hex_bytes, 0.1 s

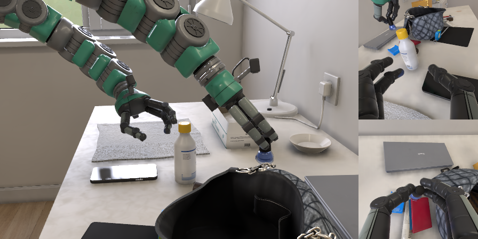R 159 249 664, 63 72 -30, -16 -25 -95, 11, tips 0 -15 145, 12 11 145, -12 15 146. L -68 294 837, 48 38 -79, -88 22 -43, 55, tips 0 28 146, 12 -54 147, -12 -35 147. Camera 390, 0 30 95, 100 2 0

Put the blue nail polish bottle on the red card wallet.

7C07DA8C57F680180DFFF80080080080080080080080080080580480A800800800908800800800800800800800800800
